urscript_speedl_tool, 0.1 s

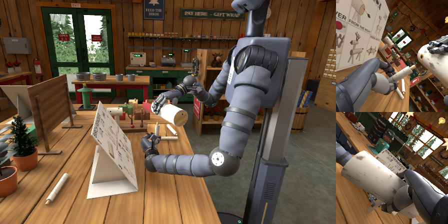R -13 328 920, -34 92 -21, -74 -40 -54, 71, tips 16 1 125, 21 90 127, 4 83 126, -13 85 122, -29 91 109. L -50 455 918, 47 3 88, 88 3 -47, 18, tips 15 -30 124, 23 -62 126, 7 -63 125, -10 -42 56, -22 -42 51. Base. Camera 562, 1 33 94, 100 -2 0

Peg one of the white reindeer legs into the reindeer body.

speedl(in_tool([0.000, 0.000, 0.000, 0.00, 0.00, 0.00]), a=5) # right
rq_move(107) # right
set_thumb([0.000, 0.000, 0.000]) # right
set_index([0.000, 0.000, 0.000]) # right
set_middle([0.000, 0.000, 0.000]) # right
set_ring([0.000, 0.000, 0.000]) # right
set_little([0.000, 0.000, 0.000]) # right
speedl(in_tool([-0.018, -0.007, 0.108, 0.07, 0.08, -0.07]), a=5) # left
rq_move(247) # left
set_thumb([0.000, 0.000, 0.000]) # left
set_index([0.000, 0.000, 0.000]) # left
set_middle([0.000, 0.000, 0.000]) # left
set_ring([0.000, 0.000, 0.000]) # left
set_little([0.000, 0.000, 0.000]) # left
set_base([0.000, 0.000, 0.00])
